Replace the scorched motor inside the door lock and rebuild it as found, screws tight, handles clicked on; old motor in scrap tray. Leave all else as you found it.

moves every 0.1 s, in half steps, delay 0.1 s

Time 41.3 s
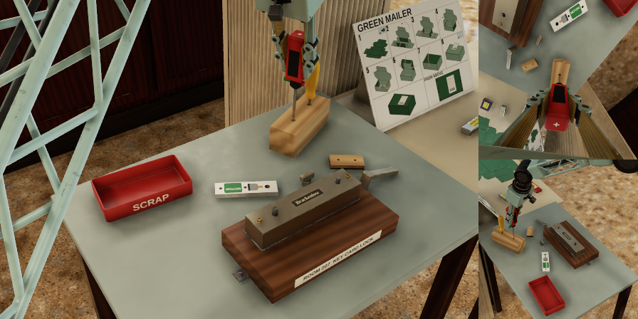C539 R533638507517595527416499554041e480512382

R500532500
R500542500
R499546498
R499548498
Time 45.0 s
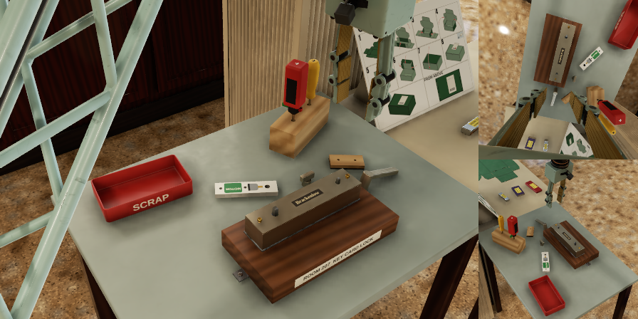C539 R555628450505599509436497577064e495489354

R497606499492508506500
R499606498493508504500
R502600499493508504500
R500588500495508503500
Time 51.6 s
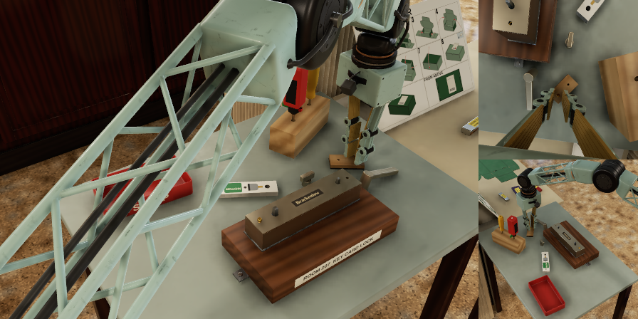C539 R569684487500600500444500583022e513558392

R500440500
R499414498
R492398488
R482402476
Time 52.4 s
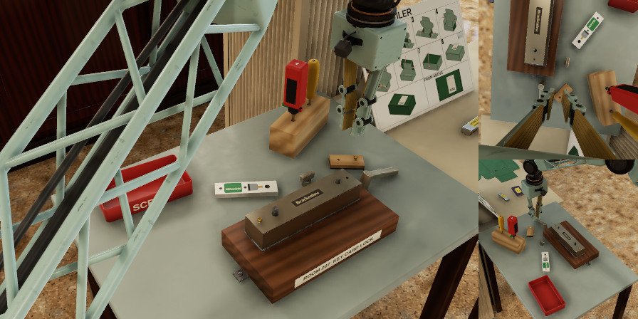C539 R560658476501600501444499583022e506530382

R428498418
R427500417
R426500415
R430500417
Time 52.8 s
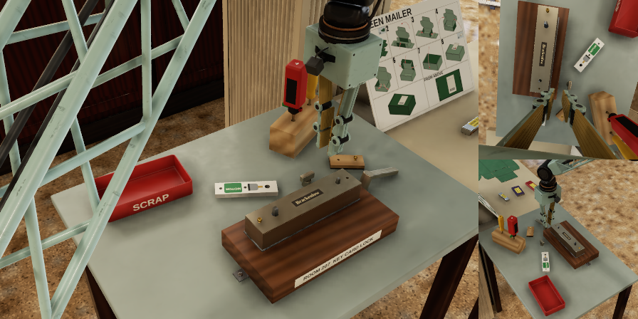C539 R545657459501600502444499583022e498509372

R428500416
R428500416
R430500417
R428500418
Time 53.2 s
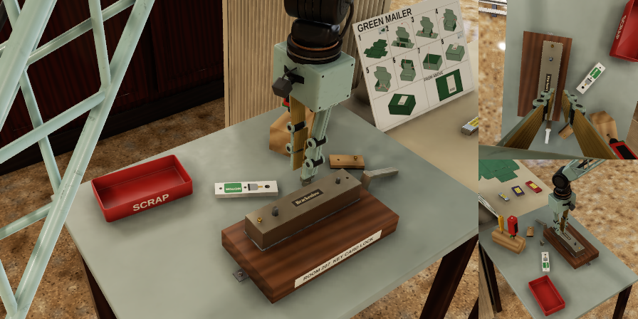C539 R530657441501600502444499583022e489494363

R428502418
R428504418
R439518428
R451536441
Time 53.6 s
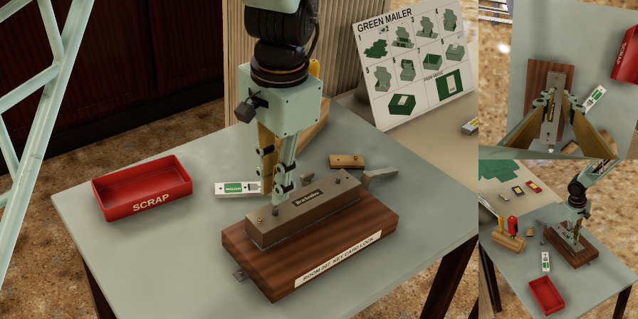C539 R515658423501600502444499583022e481483355

R470544467
R488538489
R500522500
hold
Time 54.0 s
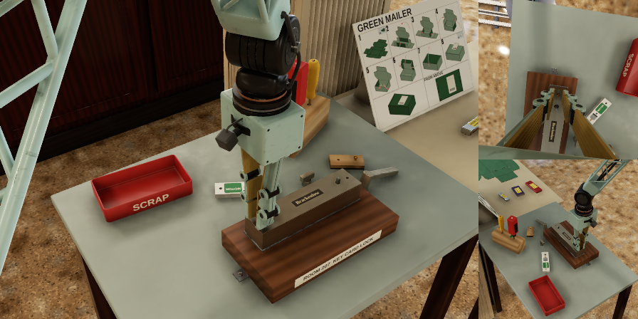C539 R509666417501600500444500583022e480483356

hold
hold
hold
hold
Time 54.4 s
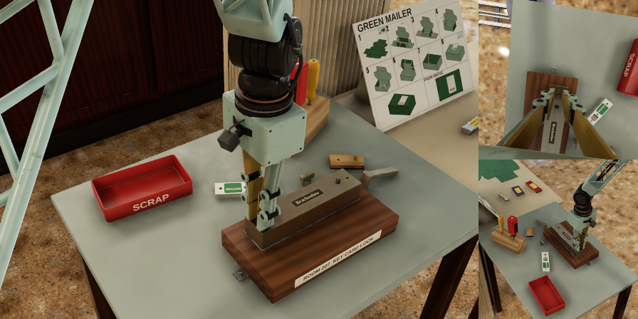C539 R509666417500600500444500583022e481484356

R500500500500500500478
hold
hold
hold
R500500500
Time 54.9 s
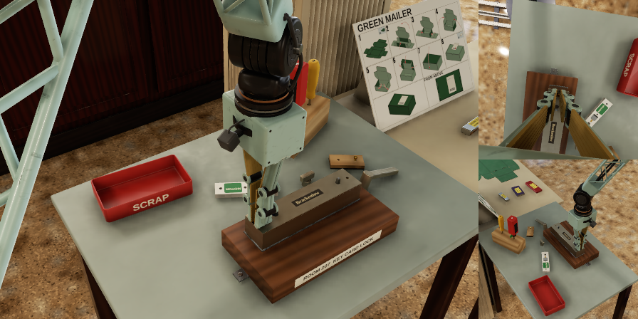C539 R509666417500600500444500583008e481484356

hold
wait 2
R500498500
R500496500
R500494500
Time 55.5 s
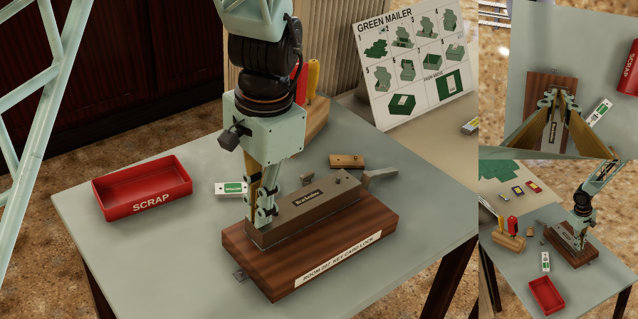C539 R509666417500600500444500583007e481484356

R500494500
R500490500
R500486500
R500484500
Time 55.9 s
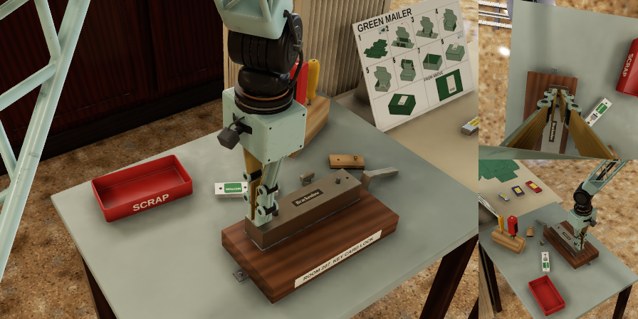C539 R509664417500600500444500583007e480484356

R503482505
R517472525
R536462550
R551472572
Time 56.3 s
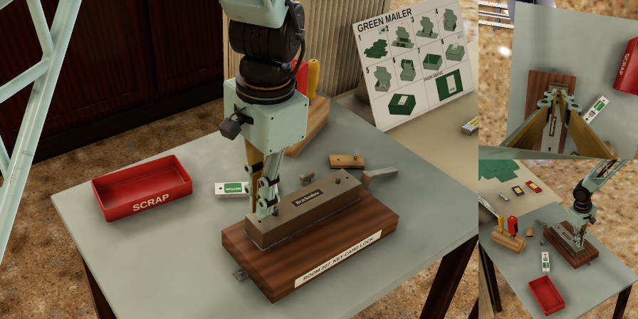C539 R511660419500600500444500583007e480482354

R562490584
R565500589
R565502589
R563502590
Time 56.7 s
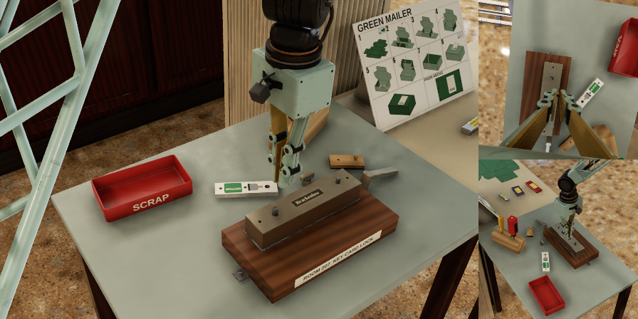C539 R523656436499600498444501583007e485490361

R565504589
R565502589
R564502592
R563502590
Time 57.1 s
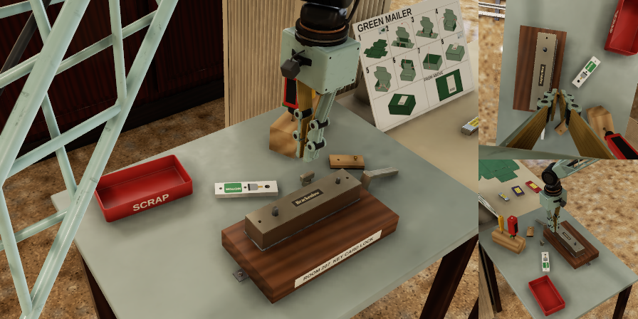C539 R536656454499600498444501583007e492503370

R563504590
R565506589
R565512589
R558534579
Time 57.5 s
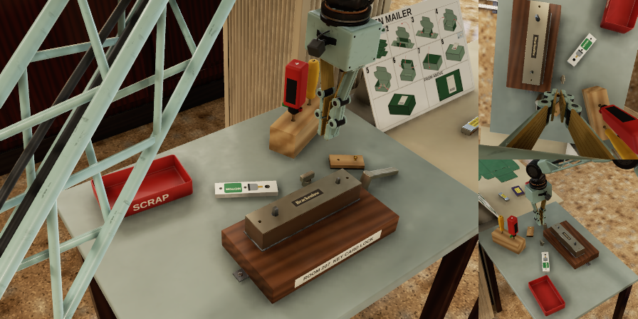C539 R549656473499600498444501583007e500521381

R546562565
R529590539
R512600518
R503588505
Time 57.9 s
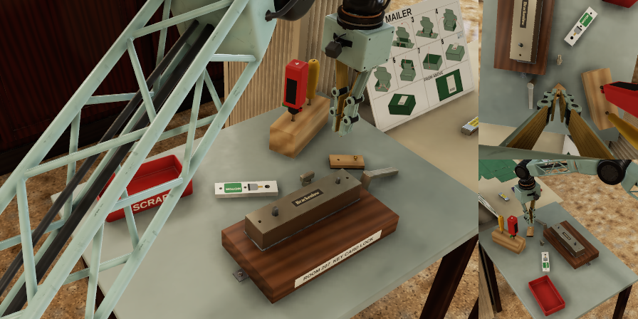C539 R559667486499600498444501583007e506544390

R501564502
R499536498
R500514500
hold
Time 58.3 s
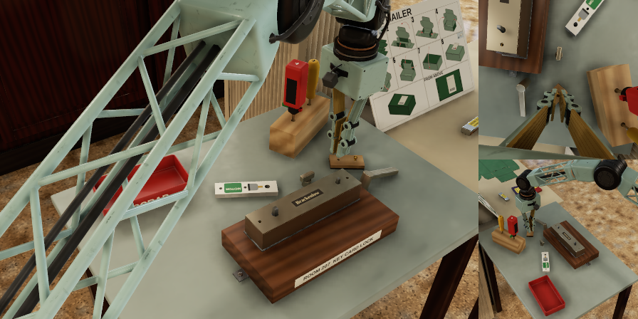C539 R559681487500600500444500583007e507550392

hold
hold
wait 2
R500504500
R500508500
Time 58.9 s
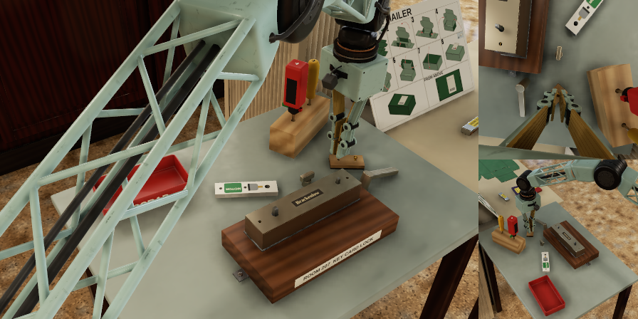C539 R559681487500600500444500583007e507550392

R500510500
R500510500
R500510500
R500512500
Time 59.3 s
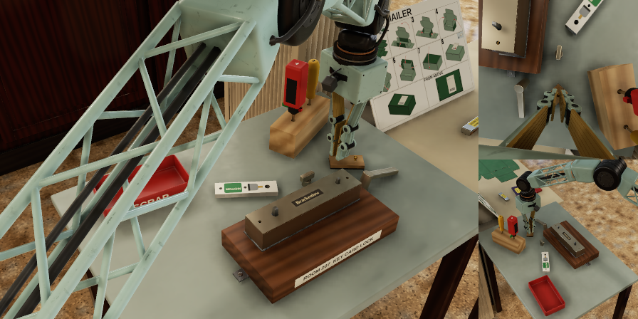C539 R559683487500600500444500583007e507551392

hold
hold
R499500498
hold
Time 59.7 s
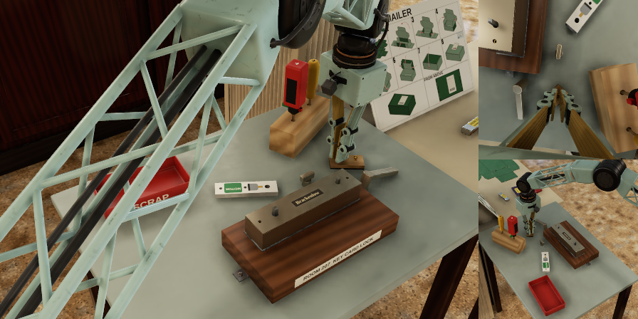C539 R559685487500600500444500583007e507552392

R500500500500500500514
hold
hold
hold
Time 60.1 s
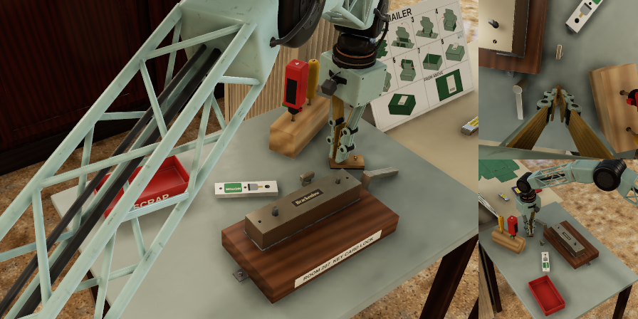C539 R559685487500600500444500583010e507552392

hold
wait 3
R500490500500500500540
R500472500500500500540
R500438500500500500540
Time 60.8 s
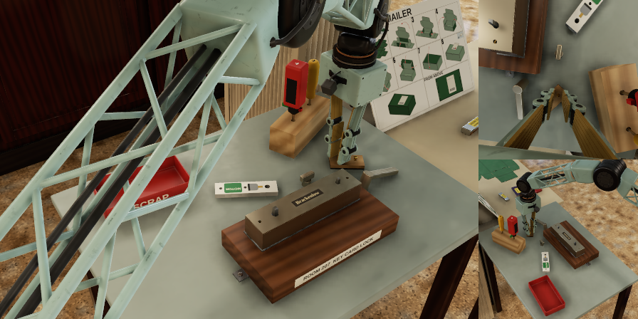C539 R559684487500600500444500583022e507551392

R498410497500500500540
R492396484500500500540
R484402465498500501529
R469432436498500501500
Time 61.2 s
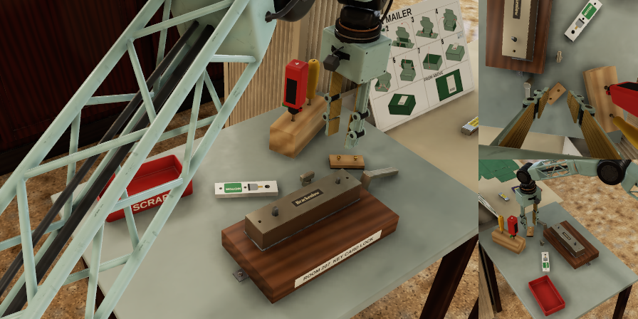C539 R558668486500600501444500583059e505540388

R458466413
R449488399
R449494397
R449498397
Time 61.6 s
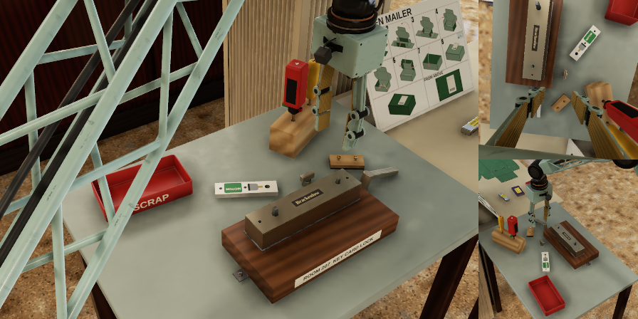C539 R550658469501600502444499583073e500517377

R449500397
R448502398
R450506401
R456522414
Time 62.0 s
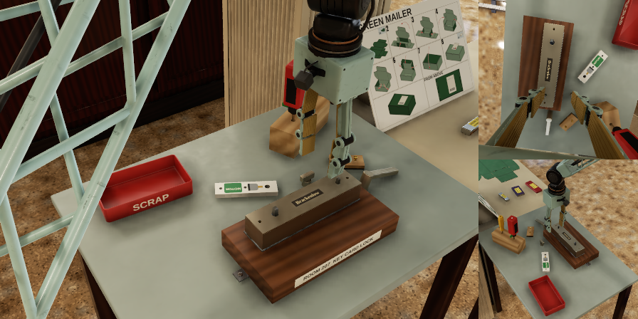C539 R540658447501600502444499583073e494499365

R467540433
R483552463
R494550487
R500544500
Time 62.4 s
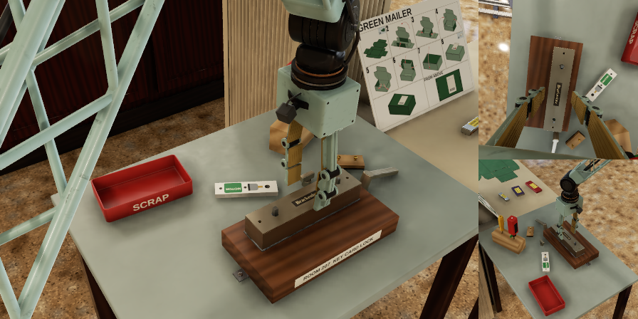C539 R532665433501600502444499583073e492494361

R501534502
R501518502
hold
hold
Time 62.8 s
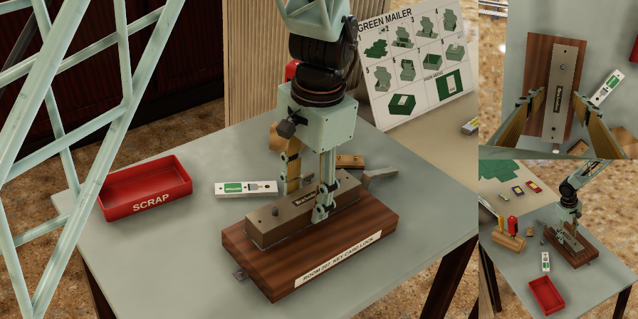C539 R533672433500600500444500583073e494499365

hold
R500502500500500500477
hold
R500500500
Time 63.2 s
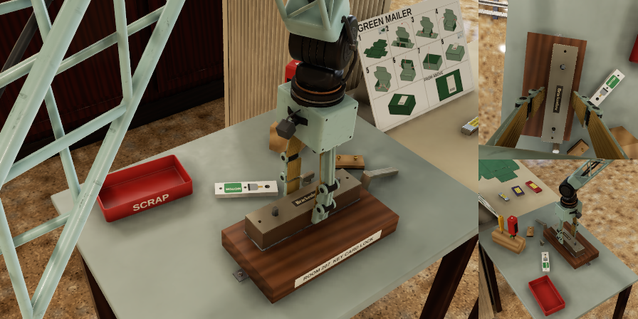C539 R533672433500600500444500583071e494499365

hold
hold
hold
R500494500500500500492
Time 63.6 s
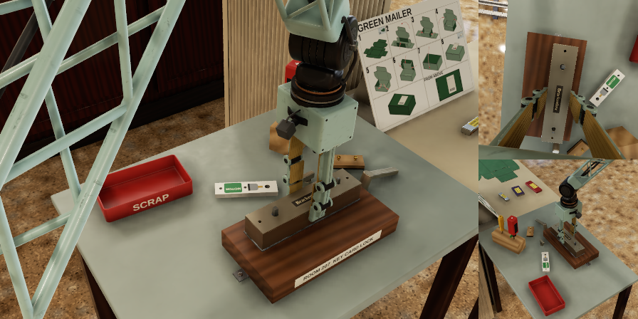C539 R533672433500600500444500583056e494499365

R500472500
R500444500
R500416500
R492406498
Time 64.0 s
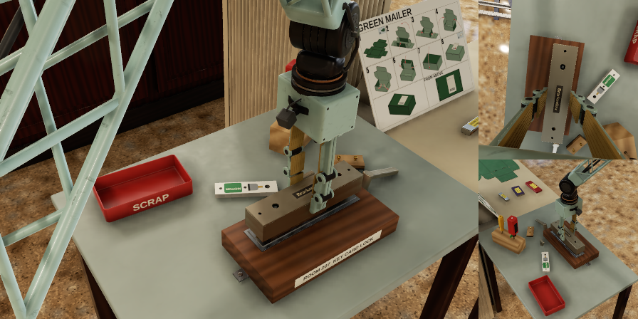C539 R533664433500600500444500583056e493496363

R461424495
R422454492
R397484490
R388492488
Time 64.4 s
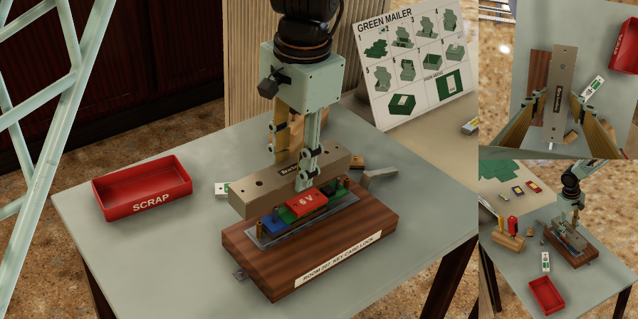C539 R522651432501600501444500583056e485485356

R387498487
R387500487
R387500487
R388504488
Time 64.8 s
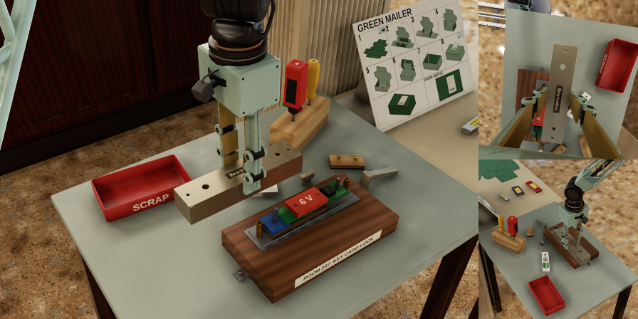C539 R498651429502600500444501583056e471479354

R397526487
R415556492
R449588496
R479606497
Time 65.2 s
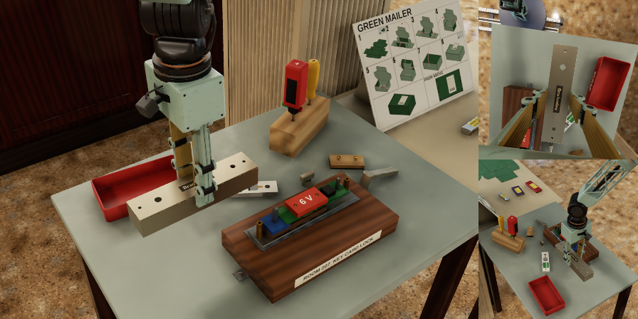C539 R478659427502600500444501583056e460479357

R497608499
R502594499
R503566501
R503538501
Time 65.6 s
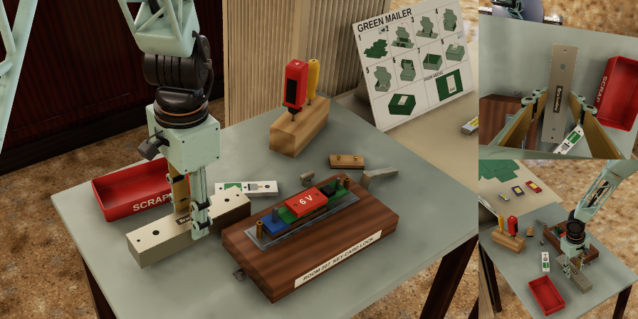C539 R476680427500600499444501583056e462491370

R502514499
hold
hold
hold
R500500500500500500517
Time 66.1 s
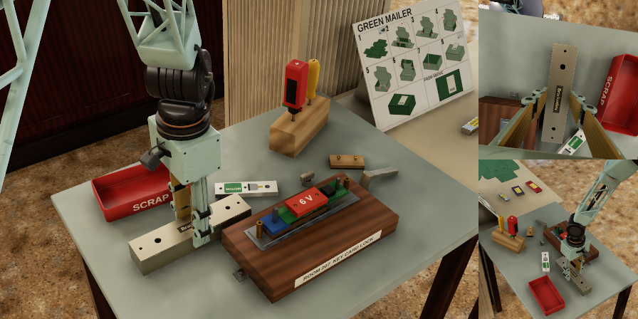C539 R477684427500600500444500583056e463495374

hold
hold
hold
hold
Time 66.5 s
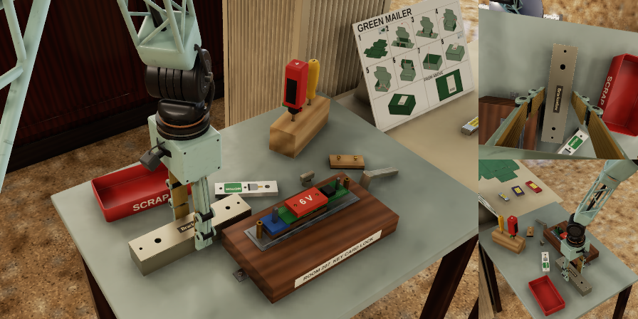C539 R476684427500600500444500583073e463495373

hold
R500486500
R500458500
R500428500
R503406501
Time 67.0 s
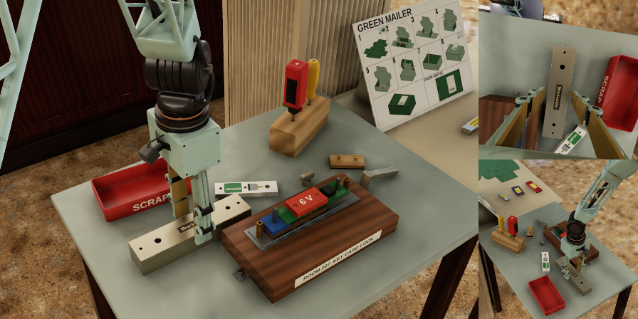C539 R476678427500600500444500583073e462492371

R519404504
R547414509
R573444516
R593474519
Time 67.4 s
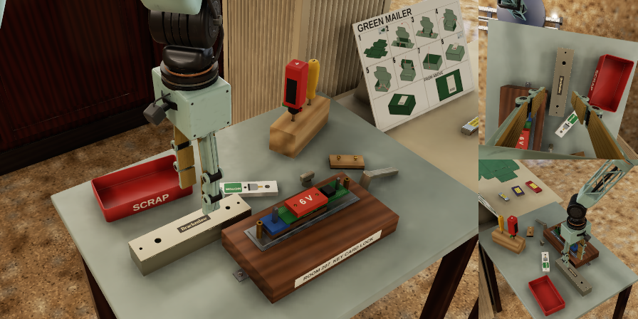C539 R483659428500600501444500583073e462481359

R604494522
R608502524
R608502524
R609502523
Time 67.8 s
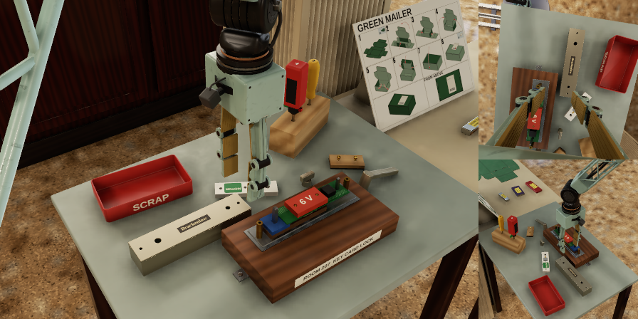C539 R504657433499600500444500583073e474484359

R608502521
R607502522
R607506522
R608510524
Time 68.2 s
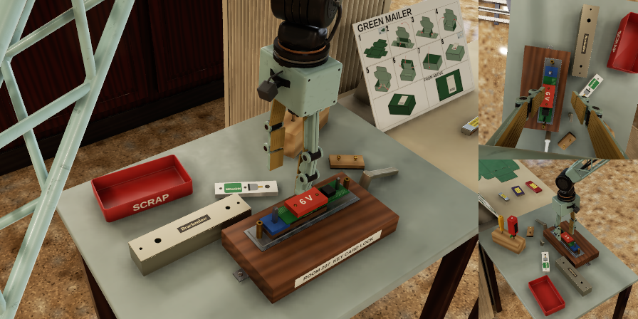C539 R527657437498600499444500583073e486491361

R593526519
R568550515
R540562509
R517556503
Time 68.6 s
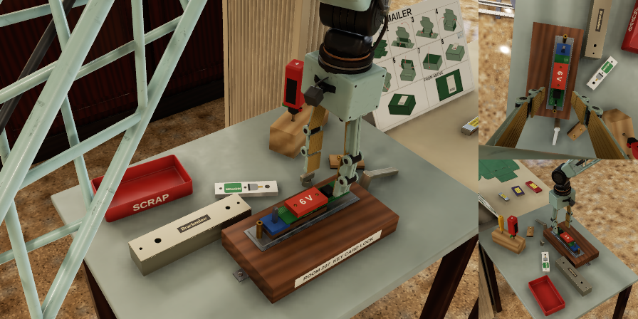C539 R544664441498600499444500583073e498501365

R503534501
hold
hold
hold
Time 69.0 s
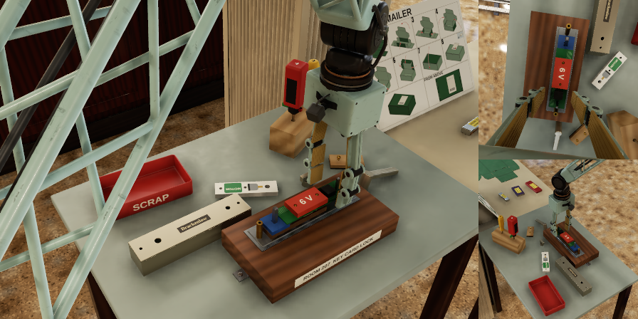C539 R545670441499600500444500583073e501505367

R500502500
hold
R500504500
hold
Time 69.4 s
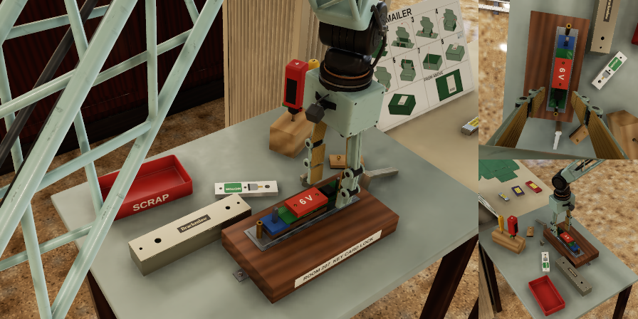C539 R545670441500600500444500583073e500505367

hold
hold
R498500501500500500460
R500500500500500500460
R500500500500500500460
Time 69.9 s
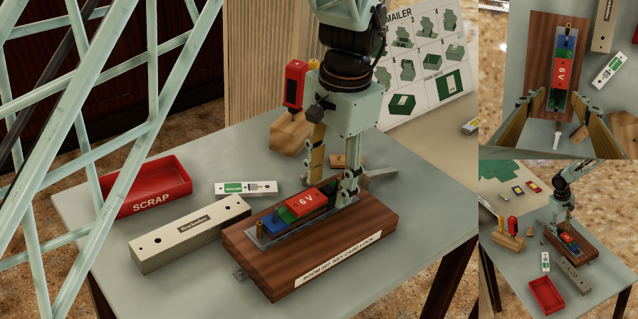C539 R545670441500600500444500583073e500505368

hold
R500500500500500500460
R500500500500500500469
hold
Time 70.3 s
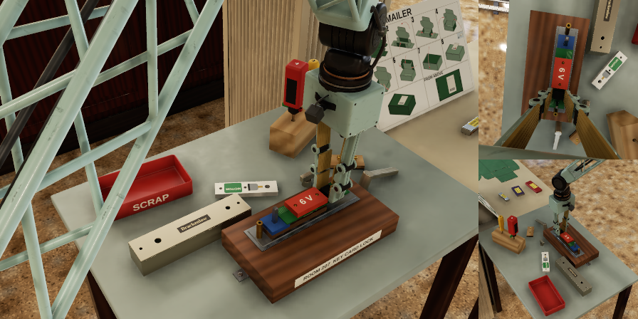C539 R545670441500600500444500583026e500505367

hold
R500498500
R500484500500500500492
R500468500
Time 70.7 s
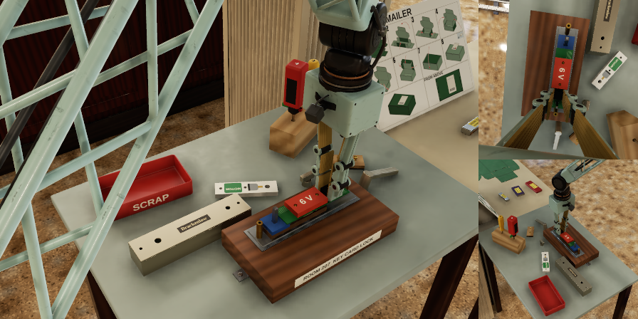C539 R545670441500600500444500583023e500505367

R500448500
R501442494
R513448462
R525470430
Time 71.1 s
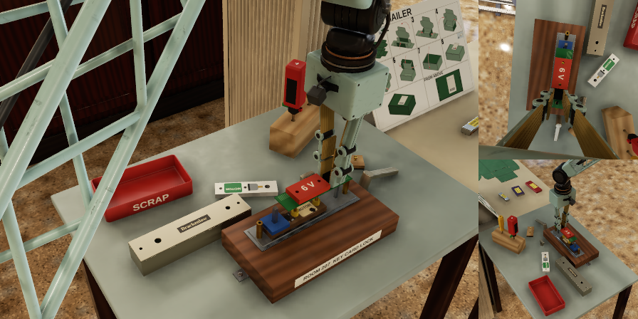C539 R545659440500600500444500583023e498500364

R530516419
R523558431
R515588461
R504590485
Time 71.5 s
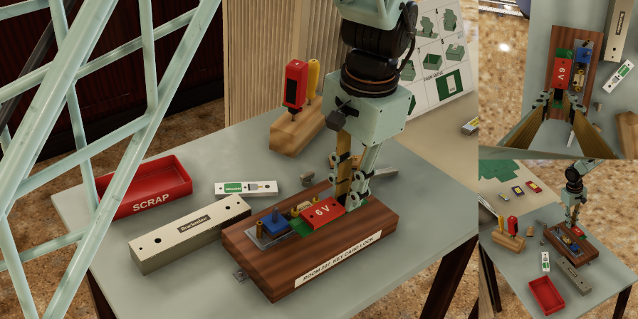C539 R551665425499600501444499583023e503495356

R502568499
R500540500
R500512500
hold
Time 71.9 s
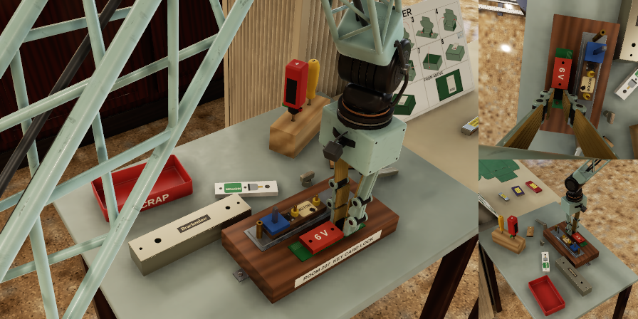C539 R551677424500600500444500583023e507503362

hold
R500504500500500500515
hold
hold
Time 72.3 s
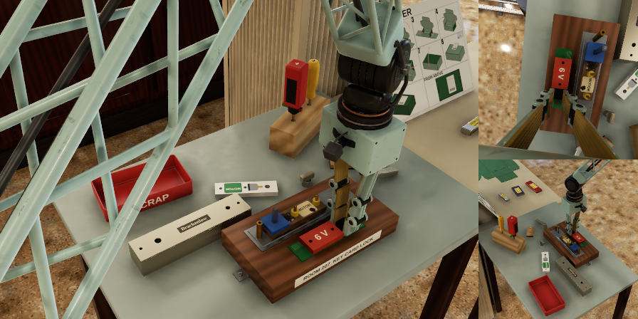C539 R551677425500600500444500583026e507503362

hold
hold
hold
R499492498
R499472498
